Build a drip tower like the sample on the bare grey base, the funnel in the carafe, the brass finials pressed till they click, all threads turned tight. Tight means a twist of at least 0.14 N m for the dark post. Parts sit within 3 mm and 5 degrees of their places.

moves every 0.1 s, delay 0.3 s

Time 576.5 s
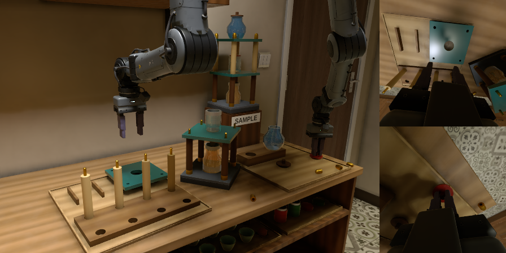C516 R638618556500600500600500499013e621503493 L452577492500600501586499551050e499506417

hold
R498490500
R494480498
R479474492
R461472486500501500500
R450471483
R448471482
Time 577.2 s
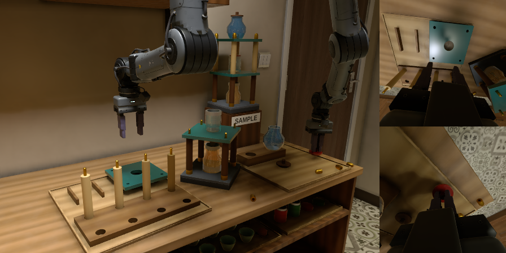C516 R631609554500600500600500499012e619504484 L452577492501600501586499551050e499506417

R449471482
R448471482
R447470483500501500500
R447470483
R448471482
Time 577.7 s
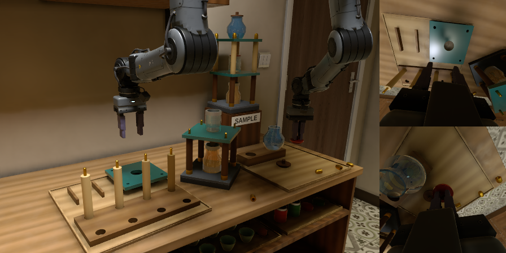C516 R606594545500600500600500498012e609502464 L452577492500600501586499551050e499506417

R448471482500501501500
R448471482
R448471483
R449470483
R449470482499501500500
